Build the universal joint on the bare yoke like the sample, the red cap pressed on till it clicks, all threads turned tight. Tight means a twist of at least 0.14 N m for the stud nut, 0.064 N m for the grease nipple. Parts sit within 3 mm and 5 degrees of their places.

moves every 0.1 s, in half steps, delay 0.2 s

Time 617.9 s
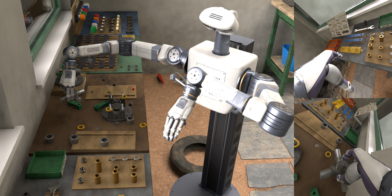C532 R399728628492599515503516401052t515514625i522580625m508581625r490542556l478542551e468681681 L525695507500600500567500575096t515512623i521394624m504394625r487393622l472396602e608660475

R614490529498460498500
R614490531498460498500
R610492533498460500500
R610494533500458500500
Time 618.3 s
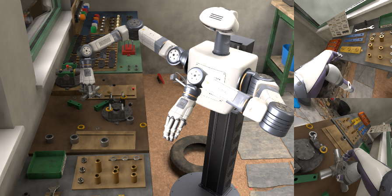C532 R423728634489599512532515407052t515514625i522580625m508581625r490542556l478542551e480660693 L525695507500600500567500575096t515512623i521394624m504394625r487393622l472396602e608660475

R602508528500458498500
R590528525500460498500
R573546520500464498500
R553556514500470500500
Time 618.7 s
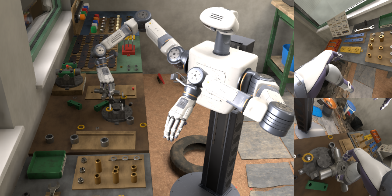C532 R444730640486599508559515421052t515514625i522580625m508581625r490542556l478542551e492650699 L526695507500600500567500575096t515512623i521394624m504394625r487393622l472396602e608660475

R531546508500480500500i500478496m497477493r500501500
R516526503
R506506500502498500500
Ri499477495m499478493
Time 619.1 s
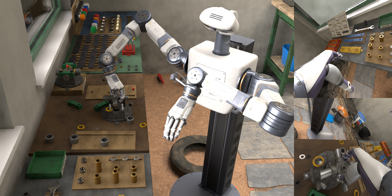C532 R454742643485599505573515433052t516514625i522580625m507581625r490542556l478542551e493650700 L525695507500600500567500575096t515512623i521394624m504394625r487393622l472396602e608660475

hold
R504490500500500500500
hold
R502490498
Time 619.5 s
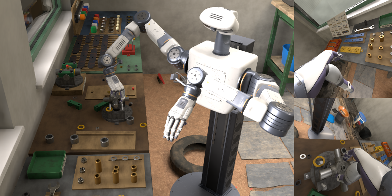C532 R454743643485599505573515433051t516514624i522580625m508581625r490543556l478542551e493651700 L525695507500600500567500575096t515512623i521394624m504394625r487393622l472396602e608660475

hold
hold
hold
R504492500502498502500
R504496500504496504500
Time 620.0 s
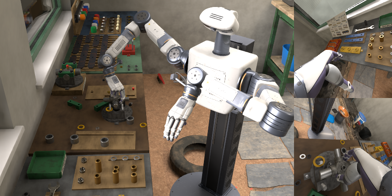C532 R454744643485599505573515433051t516514624i522580625m509581625r490543556l478542551e493651700 L525695507500600500567500575096t515512623i521394624m504394625r487393622l472396602e608660475

R504500498
R504502498
R504504500
R504502500
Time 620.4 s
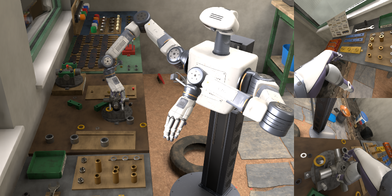C532 R454745643483598506574517435051t516514624i522580625m509581625r490543556l478542551e492651700 L525695507500600500567500575096t515512623i521394624m504394625r487393622l472396602e608660475

hold
hold
hold
hold
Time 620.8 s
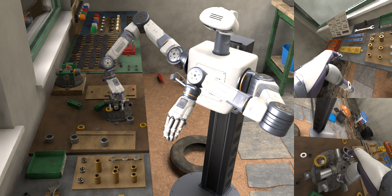C532 R454747643483598506574517435051t516514624i522580625m509581625r490543556l478542551e491652700 L525695507500600500567500575096t515512623i521394624m504394625r487393622l472396602e608660475

hold
R504488498
hold
R504488498
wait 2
R504498500
R504506500
R502508500
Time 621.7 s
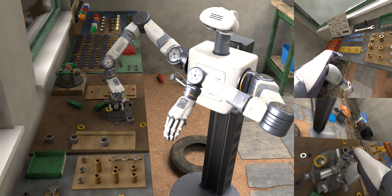C532 R455747643483598506574517435051t516514624i522580625m509581625r490543556l478542551e492652700 L525695507500600500567500575096t515512623i521394624m504394625r487393622l472396602e608660475

R502502498
R504498498
hold
hold
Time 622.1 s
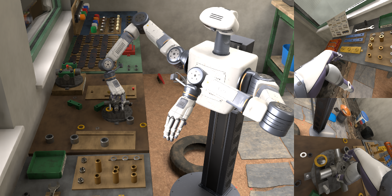C532 R455750643483598506574517435051t516514624i522580625m509581625r490543556l478542551e490653699 L525695507500600500567500575096t515512623i521394624m504394625r487393622l472396602e608660475

Ri500478495m497477493
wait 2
R500498498t501522496i501489499m498488498
Rt500501500i500500501m501500500
R502494500t500498500i500502500m500502500
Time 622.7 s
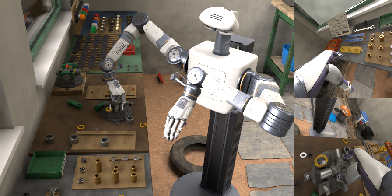C532 R455750643483598506574517435051t516514624i522580625m508581625r490543556l478542551e490653699 L525695507500600500567500575096t515512623i521394624m504394625r487393622l472396602e608660475

Rt500497500i499504500m500504500
Rt500488499i500510499m499509499r500499502l500499501
Rt499489499i501511499m498510499r500498504l501497503
Rt499495500i502504500m498503500r500499503l501498505
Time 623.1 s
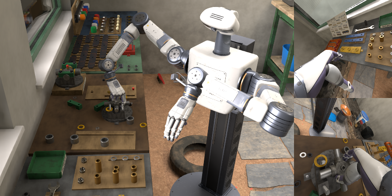C532 R455750643483598506574517435058t516511625i522583626m509585626r490543556l478542551e490653699 L526695507500600500567500575096t515512623i521394624m504394625r487393622l472396602e608660475

Rt499501500i501498500m499497500r500499506
Rt500503500i501496500m499496500
Rr500499505l501500502
Rr500500502
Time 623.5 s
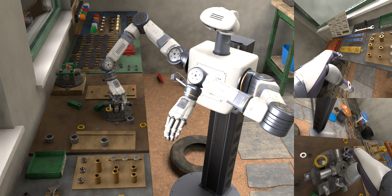C532 R455750643483598506574517435073t515503624i523591625m507591625r490541561l478539555e490653699 L526695507500600500567500575096t515512623i521394624m504394625r487393622l472396602e608660475

Rt500501500r500500502l500500502
Rl500500502
hold
hold
hold
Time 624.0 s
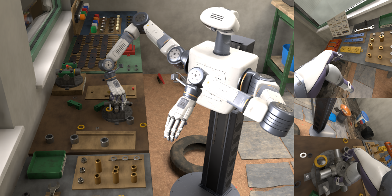C532 R455750643483598506574517435068t515505624i524588625m506588625r490540566l478539559e490653699 L526695507500600500567500575096t515512623i521394624m504394625r487393622l472396602e608660475

hold
R498502500
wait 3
R500492500
R502480500
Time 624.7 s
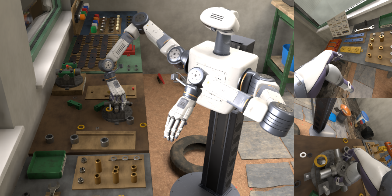C532 R455750643483598506574517435068t515505624i524588625m506588625r490540566l478539559e490653699 L526695507500600500567500575096t515512623i521394624m504394625r487393622l472396602e608660475

R504466496
R503452492
R495440488e512480501
R491436483
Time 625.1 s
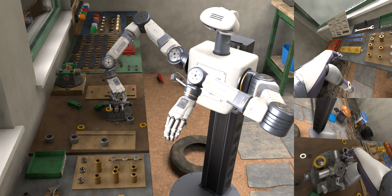C532 R455745642483598506574517435068t515505624i524588625m506588625r490540566l478539559e492652700 L526695507500600500567500575096t515512623i521394624m504394625r487393622l472396602e608660475

R491446485
R493462489
R494480496
hold
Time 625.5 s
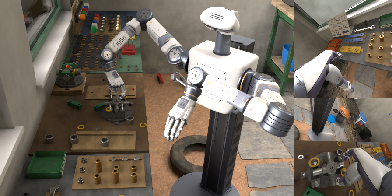C532 R454733639483598506574517435068t515505624i524588625m506588625r490540566l478539559e494648700 L526695507500600500567500575096t515512623i521394624m504394625r487393622l472396602e608660475

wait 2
Ri500501500m500499500
Rt500496501i498505501m499488498
Rt500490501i495511501m499467482
Rt500486499i493514499m499461463
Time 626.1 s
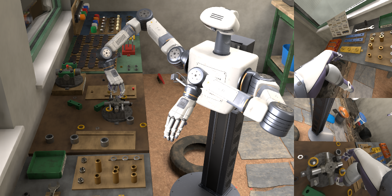C532 R453731639483598506574517435068t515505624i524589625m506588625r490540566l478539559e494648700 L526695507500600500567500575096t515512623i521394624m504394625r487393622l472396602e608660475

Rt500488498i494510497m500474458
Ri498505498
Ri498502499m501497490
Rm501498494
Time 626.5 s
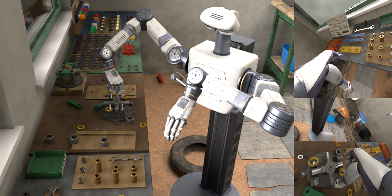C532 R453731639483598506574517435069t515491624i517603625m505547588r490540566l478539559e494648700 L526695507500600500567500575096t515512623i521394624m504394625r487393622l472396602e608660475

hold
hold
hold
hold
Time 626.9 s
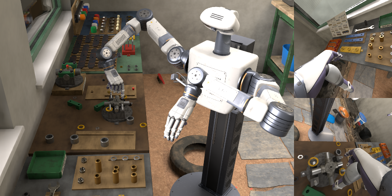C532 R453731639483598506574517435072t515488623i515606624m506544575r490540566l478539559e494648700 L526695507500600500567500575096t515512623i521394624m504394625r487393622l472396602e608660475

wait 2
R503502508494504504500t500516502i500482502
R509504519487508507500
R517506533477512512500t500513500i500486500
R527508546469516518500t500509500i500489500
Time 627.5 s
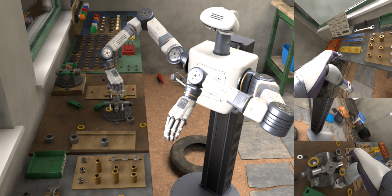C532 R453732640481598504573516433057t515497625i515594626m506543574r490540566l478539559e495648701 L526695507500600500567500575096t515512623i521394624m504394625r487393622l472396602e608660475

R528508552464520523500t500510500i500495500
R530510554464520525500t500505500i500495500
R530514554466520527500t500503500i500496500
R530516552468520528500t500502500
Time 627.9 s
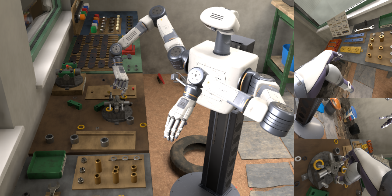C532 R458733649467593485562509422037t515511625i515582625m506543574r490540566l478539559e514646708 L526695507500600500567500575096t515512623i521394624m504394625r487393622l472396602e608660475

R525520544472518524500t500503500e605554520
R519522534478514520500t500499500e577546510
R511522519489508513500t500505499i500494499r500500499e540530503
R503518508t500502500i500501500r500500499
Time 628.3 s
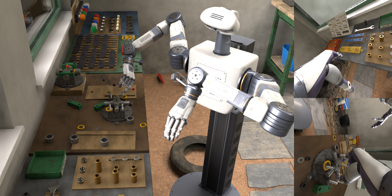C532 R463736658447580471549501413032t515513625i515578625m506543574r490540566l478539559e539657715 L526695507500600500567500575096t515512623i521394624m504394625r487393622l472396602e608660475

R500510502500500500500i500502500r501500500
R500504500r500500501
hold
Rl500500501
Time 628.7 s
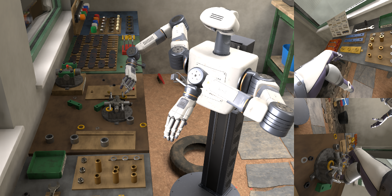C532 R464739660443577470547500412031t515515625i515578625m506543574r490540566l478539559e545662716 L526695507500600500567500575096t515512623i521394624m504394625r487393622l472396602e608660475

hold
R500500500
hold
Rr500500499
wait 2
R500510500
R500522502e502526504
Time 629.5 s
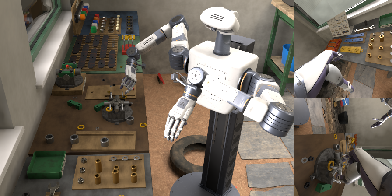C532 R464739660443577470547500412031t515515625i515578625m506543574r490540566l478539560e544662716 L526695507500600500567500575096t515512623i521394624m504394625r487393622l472396602e608660475

R500532502e506538506
R500534502e500536504
R500534500e492526501
R500530500e490516501
